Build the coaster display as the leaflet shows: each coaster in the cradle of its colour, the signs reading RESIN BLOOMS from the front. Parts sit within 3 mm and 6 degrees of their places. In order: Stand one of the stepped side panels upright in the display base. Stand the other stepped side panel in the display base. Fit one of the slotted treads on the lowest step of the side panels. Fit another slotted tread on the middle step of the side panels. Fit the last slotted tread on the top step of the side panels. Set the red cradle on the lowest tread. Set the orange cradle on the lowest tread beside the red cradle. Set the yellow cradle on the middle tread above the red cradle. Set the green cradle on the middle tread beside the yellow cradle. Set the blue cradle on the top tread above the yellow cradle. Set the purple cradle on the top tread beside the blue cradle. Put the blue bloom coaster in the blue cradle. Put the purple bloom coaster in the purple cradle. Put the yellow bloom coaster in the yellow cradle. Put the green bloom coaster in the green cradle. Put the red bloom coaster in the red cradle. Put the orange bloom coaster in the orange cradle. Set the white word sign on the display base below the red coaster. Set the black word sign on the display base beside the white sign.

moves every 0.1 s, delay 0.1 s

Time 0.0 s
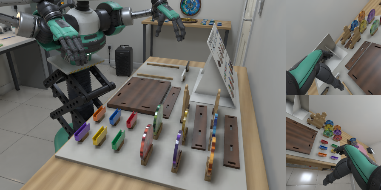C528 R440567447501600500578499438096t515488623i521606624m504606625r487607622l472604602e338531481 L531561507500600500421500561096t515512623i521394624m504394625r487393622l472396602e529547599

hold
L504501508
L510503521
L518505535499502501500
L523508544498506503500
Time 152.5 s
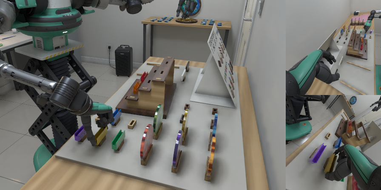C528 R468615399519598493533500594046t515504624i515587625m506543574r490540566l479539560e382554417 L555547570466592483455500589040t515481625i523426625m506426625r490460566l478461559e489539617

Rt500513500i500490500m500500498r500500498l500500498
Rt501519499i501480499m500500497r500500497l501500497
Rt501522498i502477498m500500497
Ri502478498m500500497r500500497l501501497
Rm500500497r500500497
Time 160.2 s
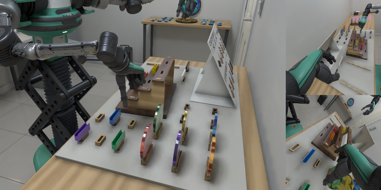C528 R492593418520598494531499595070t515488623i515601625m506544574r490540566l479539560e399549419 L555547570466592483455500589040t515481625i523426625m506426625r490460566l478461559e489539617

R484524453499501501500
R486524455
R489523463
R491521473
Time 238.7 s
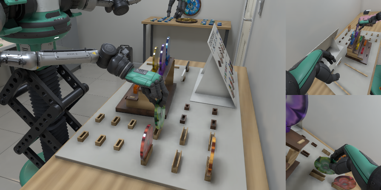C528 R515590410536593488588462471003t515536624i524555625m506554625r490540561l479540555e402544383 L542547566469592477440500580040t515481625i523426625m506426625r490460566l478461559e470539601

R487452523501499503500r500501497l500500498
R485451528501499504500
R483453531501499505500l500501498
R484457535501499505500
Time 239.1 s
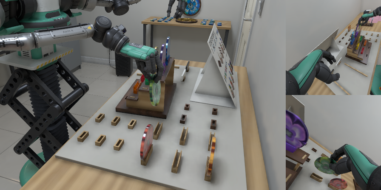C528 R512574417534594489589465471003t515536624i524554625m506554625r491540558l479540553e403537381 L542547566469592477440500580040t515481625i523426625m506426625r490460566l478461559e470539601

R487461540501498505500r499501499
R492471547501498505500e533487514
R498483552501499505500e540490521
R505499554501499505500r500501499l500501499e542497526
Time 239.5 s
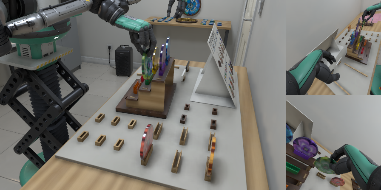C528 R506557435527596492592472472003t515536624i524554625m506554625r490541557l479541552e412532384 L542547566469592477440500580040t515481625i523426625m506426625r490460566l478461559e470539601

R509512552502499505500e540504530
R509519543501499504500e532507527
R507518532501499502500
R504513517
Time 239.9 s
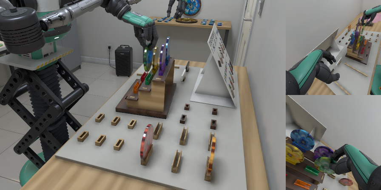C528 R509560456521598494594478473003t515536624i524554625m506554625r490542556l478542551e428533395 L543548566469592477440500580040t515481625i523426625m506426625r490460566l478461559e470539601

R501509506
R499505500
R499503499
R500501499
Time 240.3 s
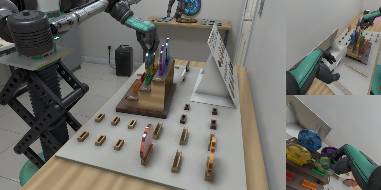C528 R510564461520598494594479473003t515536624i524554625m506554625r490542556l478542551e431535398 L542547566469592477440500580040t515481625i523426625m506426625r490460566l478461559e470539601

hold
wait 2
R500500500
R500501501500500501500
R501502502
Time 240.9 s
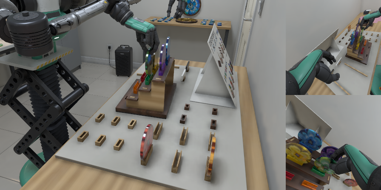C528 R510565461520598494594479473003t515536624i524554625m506554625r490542556l478542551e431535398 L542547566469592477440500580040t515481625i523426625m506426625r490460566l478461559e470539601

R501502501500500501500
R500502500
R499502500
R499502500
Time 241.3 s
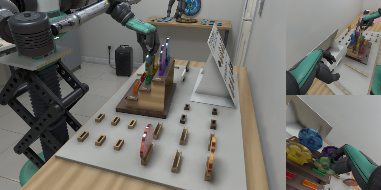C528 R510566461519598495594480473003t515536624i524554625m506554625r490542556l478542551e431535399 L543547566469592477440500580040t515481625i523426625m506426625r490460566l478461559e470539601

R500502500
R500503500
R500504500
R499504500
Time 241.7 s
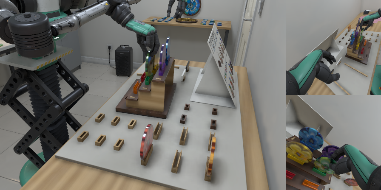C528 R510567461519598495594480473003t515536624i524554625m506554625r490542556l478542551e431536399 L542547566469592477440500580040t515481625i523426625m506426625r490460566l478461559e470539601

R499504500
R499505500
R500505500
R500505500t503521492i498492497m500490494r500501500
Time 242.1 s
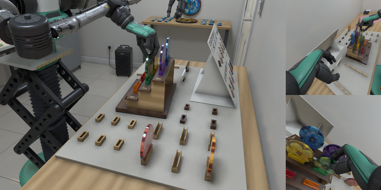C528 R510569461519598495594480473003t515536624i524554625m506554625r490542556l478542551e431537399 L542547566469592477440500580040t515481625i523426625m506426625r490460566l478461559e470539601

R500504500
R500504500
R500504500
R499503500
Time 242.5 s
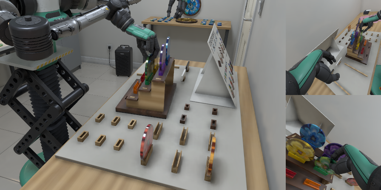C528 R510571461519598495594480473003t516536624i524554625m508554625r490543556l478542551e430538399 L542547566469592477440500580040t515481625i523426625m506426625r490460566l478461559e470539601

hold
R500501500
hold
hold
R499500500499500496500t501511497i499496499m499495498
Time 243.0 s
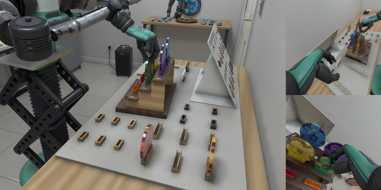C528 R510572461519598495594480473003t516536624i524554625m508554624r490543556l478542551e430538399 L542547566469592477440500580040t515481625i523426625m506426625r490460566l478461559e470539601

R498500500498500493500t501500500i500499500m500499500
R497500501498500490500t500499500i500501500m500501500
R497500501497500490500t500499500i500502500m500501500e496501497
R497500501497500491500t500499499i500502499m500502499
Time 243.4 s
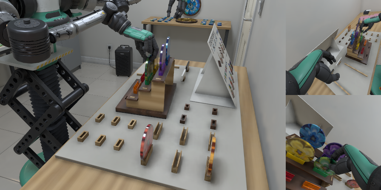C528 R510572461529595492592470474006t516534625i524556626m508555625r490543556l478542551e429539398 L542547566469592477440500580040t515481625i523426625m506426625r490460566l478461559e470539601

R496498501498500492500t500498499i500503499m500503499
R495487497t500492500i500509500m500511500r500498503l500498503
R494475490t499488500i500513501m499514501r500497504l500499503
R488478476t499491501m499511501r500498506l501498506e481487480
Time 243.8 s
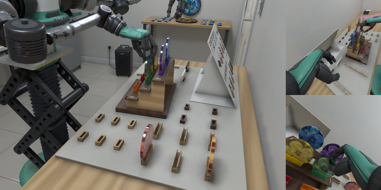C528 R509570461537592489589461475013t516531624i524560625m508559624r490543557l478542551e428539396 L543547566469592477440500580040t515481625i523426625m506426625r490460566l478461559e470539601

R481491462500501500500t499496500l500500504e467491472
R482504452m499501500l500500503e456496469
R487512449500501501500r500500502l500500502e454499473
R494515448500501501500r500500502e455498478
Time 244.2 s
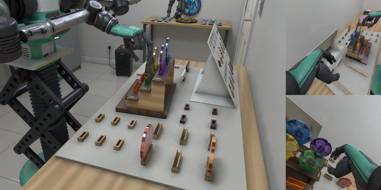C528 R502566445537592489588461474032t515523624i524570626m507570625r490541563l478540557e416536387 L542547566469592477440500580040t515481625i523426625m506426625r490460566l478461559e470539601

R499517448500501501500r500500502e459497483
R503516448r500500502l500500501
R504517448500502501500r500500502
R506516448l500499501
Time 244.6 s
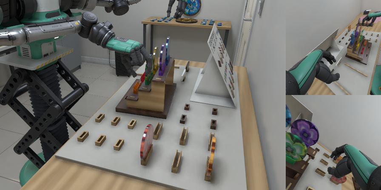C528 R501573423536592488589462473032t515523624i524570626m506570625r490540565l478540558e398535379 L542547566469592477440500580040t515481625i523426625m506426625r490460566l478461559e470539601

R507516448
R508517448501501500500l501499501
R508517448
R508518449500501500500
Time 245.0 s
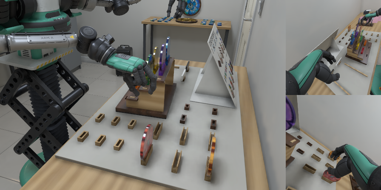C528 R503580402535593489588463471032t515523624i524570626m506570625r490540566l479539560e388534378 L542547566469592477440500580040t515481625i523426625m506426625r490460566l478461559e470539601

R507518452
R506519461500501500500e499500500
R504518471e501500500
R502514485
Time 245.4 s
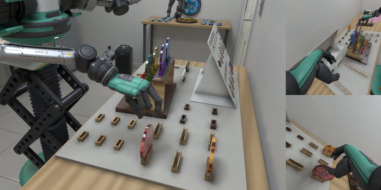C528 R506587383535593488588463470032t515523624i524570626m506570625r490540566l479539560e386535377 L542547566469592477440500580040t515481625i523426625m506426625r490460566l478461559e470539601

R500510495
R500505500
hold
hold
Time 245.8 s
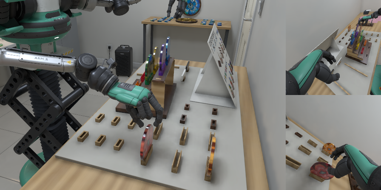C528 R506591381535593488588463470032t515523624i524570626m506570625r490540566l479539560e386535377 L542547566469592477440500580040t515481625i523426625m506426625r490460566l478461559e470539601

R500500500
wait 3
R499508500t500505500i500494500m500495500
R498516499500500499500
R498518499t500505500i500493500m500495500
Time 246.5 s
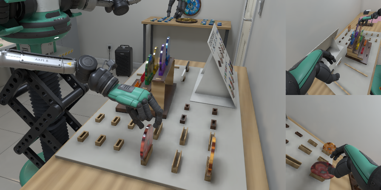C528 R506593381535593488588463470027t515525624i524568626m506568625r490540566l479539560e386536377 L542547566469592477440500580040t515481625i523426625m506426625r490460566l478461559e470539601

R499514499t500504500i500493500m500495500
R500508500t500504500i500493500m500495500
Rt500504500i500493500m500495500
R500500500t500504500i500493500m500495500
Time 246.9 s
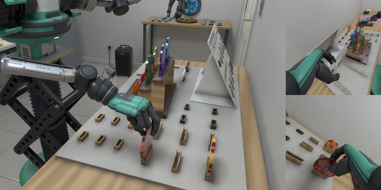C528 R506598380536593488588462470015t515530624i524559626m506562625r490540566l479539560e387538378 L542547566469592477440500580040t515481625i523426625m506426625r490460566l478461559e470539601

Rt500504500i500493499m500495500
Rt500505500i500494499m500495500
Rt500500499i499498499m500494500
Rm500494500
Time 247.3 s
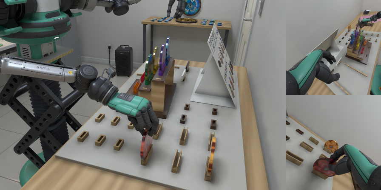C528 R506598380536593488588462470007t515533625i525554626m506556626r490540566l479539560e387538378 L542547566469592477440500580040t515481625i523426625m506426625r490460566l478461559e470539601

Rt500506499i499496499m500498499
Rt501515496i499493498m500497497r500500498l500500498
Rt502523493i498490496m499494495r500500497
R500496500t502522492i497489495m499492495l501500497
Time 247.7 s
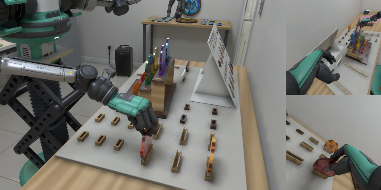C528 R506598380536593488588462470005t515534624i525553626m507554625r490540565l479539559e387538378 L542547566469592477440500580040t515481625i523426625m506426625r490460566l478461559e470539601

R500491500r500500497
R500485499r500500497l501501497
R499481501i496489496r500500497
R495479512r500500497l500500498
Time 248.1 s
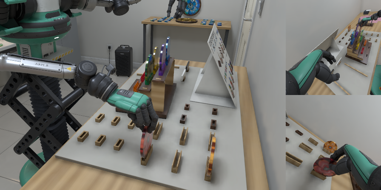C528 R505595380536593488588462470003t515535624i525553626m506554625r490540562l479539556e386537378 L542547566469592477440500580040t515481625i523426625m506426625r490460566l478461559e470539601

R490479525r500500497l500500498
R484479537500500501500
R481480545500499502500r500501497l500501498
R479481550500499503500
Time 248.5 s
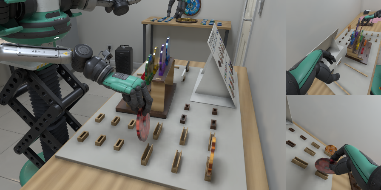C528 R501586391535593488588463470003t514535624i523553626m506554624r491540559l479540553e383535377 L542547566469592477440500580040t515481625i523426625m506426625r490460566l478461559e470539601

R478482551501499503500e503495500
R479483552501499503500r499501499l500501499e508496500
R481485552501499503500e514499501
R485486553501499503500
